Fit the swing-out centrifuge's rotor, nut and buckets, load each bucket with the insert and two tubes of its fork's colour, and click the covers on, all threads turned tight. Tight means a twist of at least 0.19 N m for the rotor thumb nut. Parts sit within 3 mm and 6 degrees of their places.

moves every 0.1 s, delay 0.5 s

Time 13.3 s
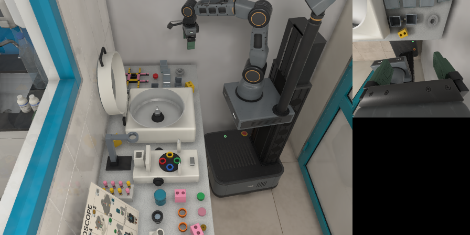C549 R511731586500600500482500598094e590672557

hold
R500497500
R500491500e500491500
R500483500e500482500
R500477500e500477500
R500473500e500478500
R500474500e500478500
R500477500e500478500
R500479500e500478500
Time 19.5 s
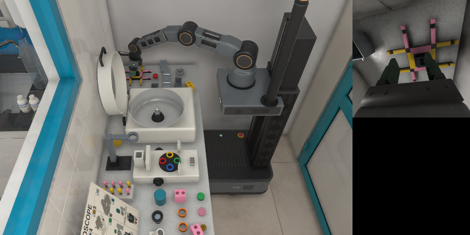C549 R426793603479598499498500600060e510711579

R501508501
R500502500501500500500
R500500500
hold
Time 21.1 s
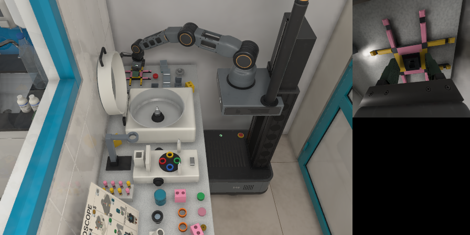C549 R429801609479598499498500600058e511716583

hold
hold
R500490500
R500479500
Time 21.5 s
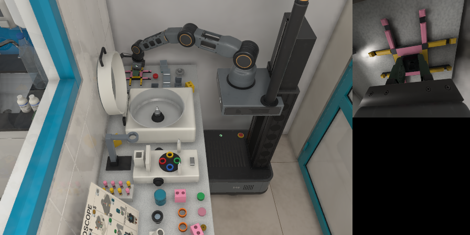C549 R429802609479598499498500600032e511716583

R499462500
R501449498500499500500
R506442492501496499500
R513441483501492499500
R523451470501486499500
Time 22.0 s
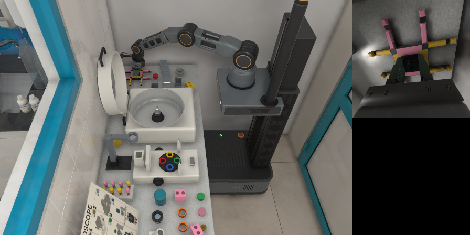C549 R429798609479598499498501600032e511713583

R532463460501481498500
R538479452501478497500
R540489449501477497500
R540495448500476498500
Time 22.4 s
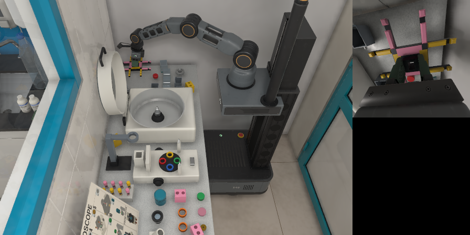C549 R431776606480598499492500600032e515696580

R538495447500475498500
R536495444500474498500
R532495442500473498500
R528496440499471499500
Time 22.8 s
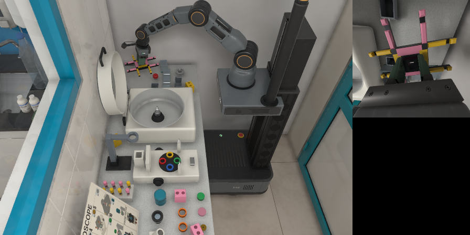C549 R446766586484599495463498593032e525676570

R523496438498470499500
R517495437498470499500
R511495436498470500500
R507497436497470501500
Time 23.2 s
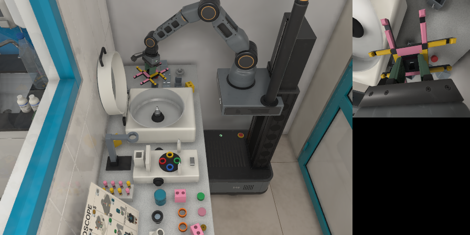C549 R462765560490599490428500569032e534666561

R505500439497471501500
R504505449497476501500
R503509461497481501500
R502512477498489500500
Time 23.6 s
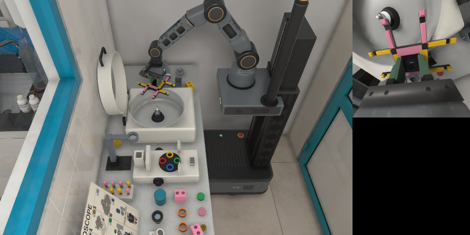C549 R467763533496599484405501532032e537664551

R500512489499495500500
R500508497
hold
hold
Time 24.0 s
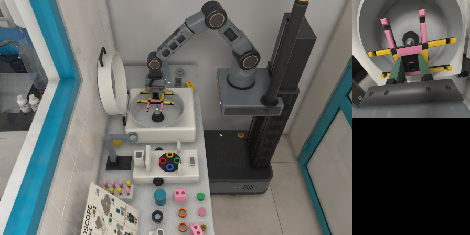C549 R469766515500598480400500502032e535667543

hold
R500501501
R501503501
R501506501
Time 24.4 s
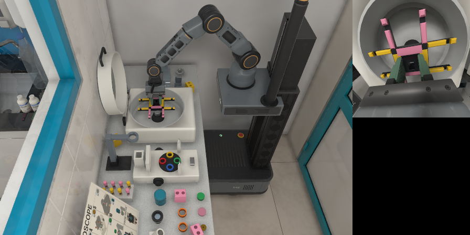C549 R469770512501598479400500497032e532669541

R500506501500499501500
R500508501
R501509501500500500500
R501513500
R500515500
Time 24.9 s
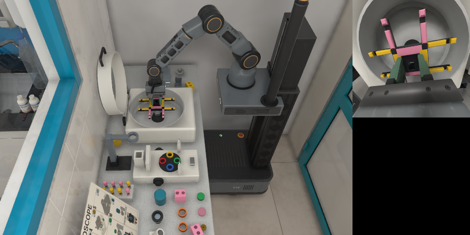C549 R469771512501598479400500498032e532670541

R500514500
R500512501
R500508501
R500507501
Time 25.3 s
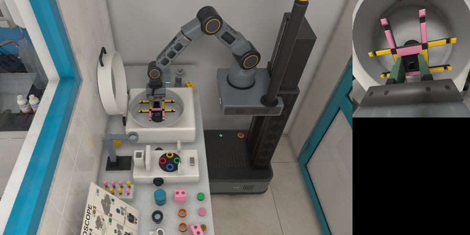C549 R469775512501598479400500497032e530672540

hold
hold
hold
R500500500500500500517
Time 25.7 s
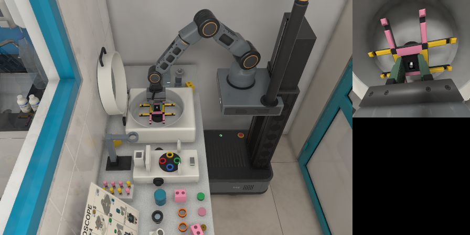C549 R469782512501598479400500497032e527675540

hold
hold
hold
hold
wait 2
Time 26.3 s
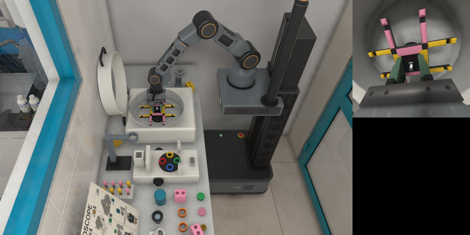C549 R469783512501598479400500497035e527675539

hold
R501490501
R500480504500501500507
R498475519501507499500
R496477536503515497500
R494484552504522496500
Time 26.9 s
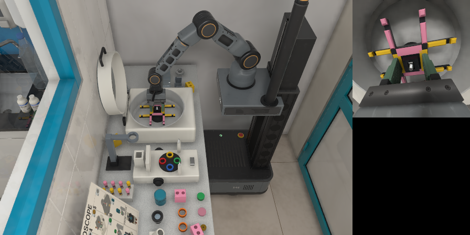C549 R469783512501598479400500497049e527675539

R494493560504525495500
R493498565504527495500
R493500566505527496500
R493501566505527497500
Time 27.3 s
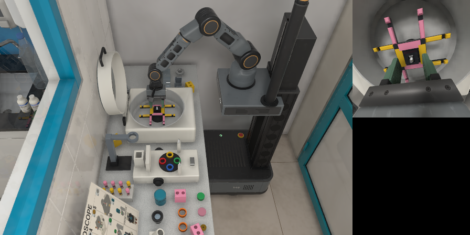C549 R469775518500598480400501504052e531670544

R494502567505527497500
R493502567505528498500
R493501565505528498500
R493504566505527498500
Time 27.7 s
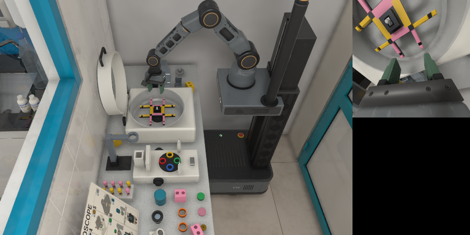C549 R466772547500599487411507545056e531669555

R493511563505526499500
R494523556505523500500
R495534545504519500500
R496540529503512500500
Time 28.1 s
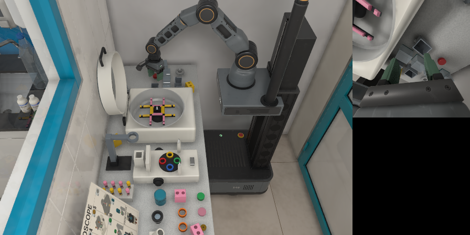C549 R464772572500600492433506574056e530671566

R498539514501506500500
R499530504
R500520501
R500509500
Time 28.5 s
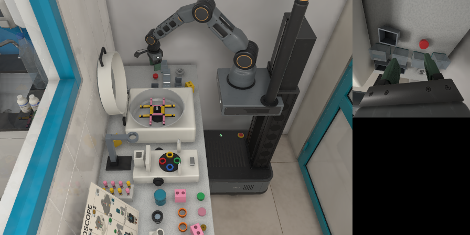C549 R462779597500600498463502593056e525680577

R500503499
hold
hold
R498506500501500500500
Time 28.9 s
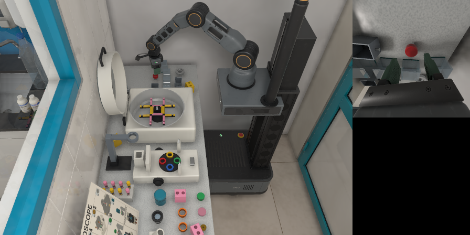C549 R462793603500600499472501596056e520688581

R497512499
R497515499500501500500
R498516499500501500466
R499515500
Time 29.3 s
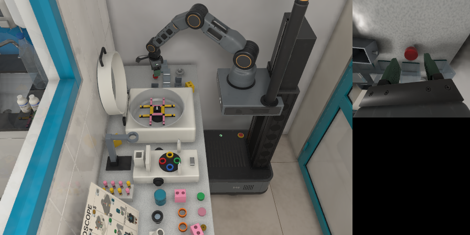C549 R462795603500600499471501596056e520688581

R500513500
R500507500
hold
hold
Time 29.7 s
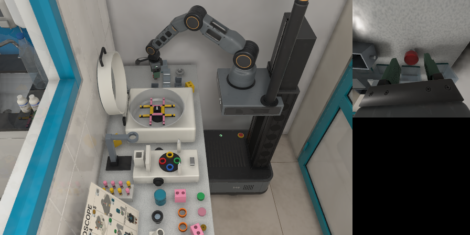C549 R461800603500600500472500596056e518692581

R500500500500500500460
hold
hold
hold
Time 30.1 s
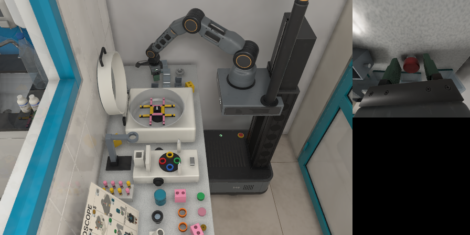C549 R460804603500600500472500596045e517695581

R500490500
R500479500
R500465500
R500455498500498500500
R501447491500493500500
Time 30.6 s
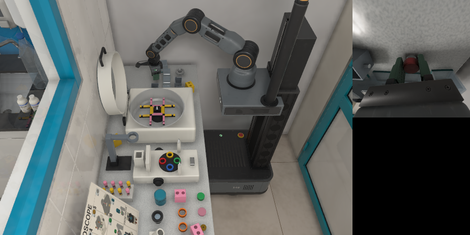C549 R460804603500600500472500596033e517695581

R502445481500486500500
R504452466500476500500
R505464453500467499500
R506479444500460499500
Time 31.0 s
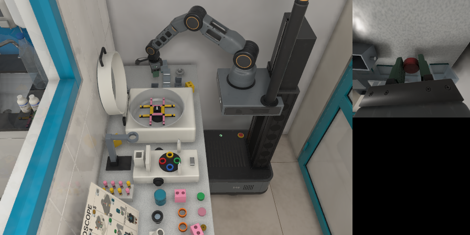C549 R460791602500600500471500596032e521686579

R506489439500456500500
R507495438499455500500
R507496437499455500500
R507496437499455500500
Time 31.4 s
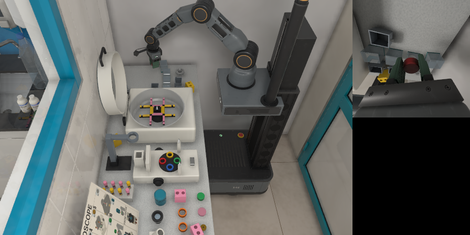C549 R462772592499600501448499585032e529673570

R507496438500455500500
R507497438500455499500
R507497438499456499500
R506498440499457500500
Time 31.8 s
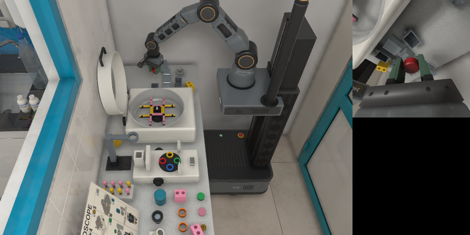C549 R464768566499600501407499537032e532668559

R506501444499460500500
R505506453500466500500
R504511464500474500500
R502513479499485500500
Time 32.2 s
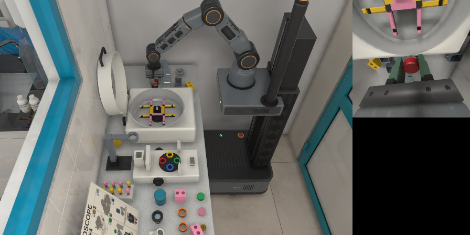C549 R466766539500600501404500471033e534666547

R501513492499494500500
R500508498
R500503500
R500500500500500500500
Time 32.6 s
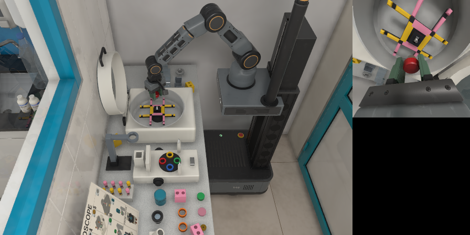C549 R468767517500600500434500425032e533669538

hold
hold
R500502500
R501504501501500501500
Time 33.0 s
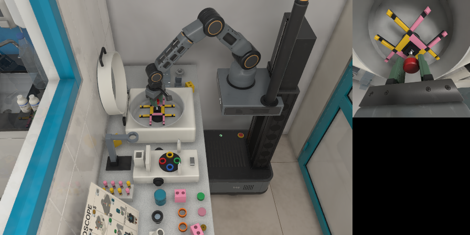C549 R469772513500600500441499419032e532671537

R501505501
R501505500
R501506500
R500506500
R500506500
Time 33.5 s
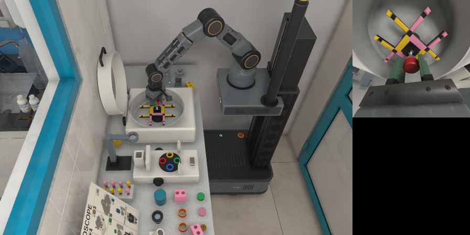C549 R469772513500600500441500419032e532671537

R500506500
R500504501
hold
hold
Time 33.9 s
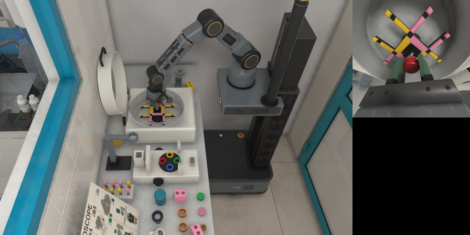C549 R469775513499600501441500419032e531672536

R500501500501515500500
R499501500501531500500
R499501500500544500500
R499501500501552500500
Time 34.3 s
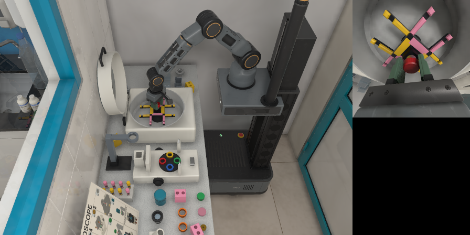C549 R469777513499600500441500419033e530673536

R499501500501555500500
R499501500501557500500
R499501500501557500500
R499501500501557500500
